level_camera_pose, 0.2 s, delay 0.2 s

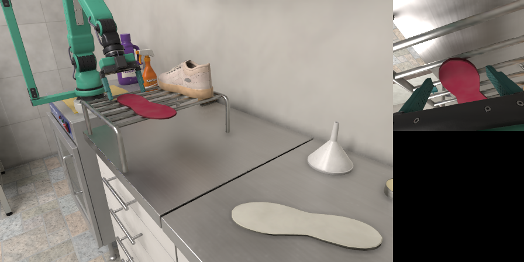R -247 265 902, 23 92 -31, 84 -3 54, 102. Camera 426, -2 42 91, 100 5 0
R438566475523592469584497554102

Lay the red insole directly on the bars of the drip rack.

R438566475539574446581499558102
